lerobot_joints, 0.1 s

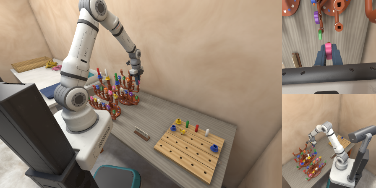R joints 24 30 111 -1 39 -86, 513 -199 220, 0 -1 -100, 89 -46 1, 12. Torso joints 594. Base. Camera -350 -426 667, 82 20 -53, 19 -98 -8
{"j1.pos": 23.5, "j2.pos": 29.7, "j3.pos": 111.3, "j4.pos": -0.5, "j5.pos": 38.6, "j6.pos": -85.7, "grip.pos": 11, "t1.pos": 593.5, "forward.pos": 0.0, "left.pos": 0.0, "turn_left.pos": 0.0}

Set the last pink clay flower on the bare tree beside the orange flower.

{"j1.pos": 18.5, "j2.pos": 30.2, "j3.pos": 106.6, "j4.pos": -0.2, "j5.pos": 42.8, "j6.pos": -81.0, "grip.pos": 0, "t1.pos": 593.5, "forward.pos": 0.0, "left.pos": 0.0, "turn_left.pos": 0.0}
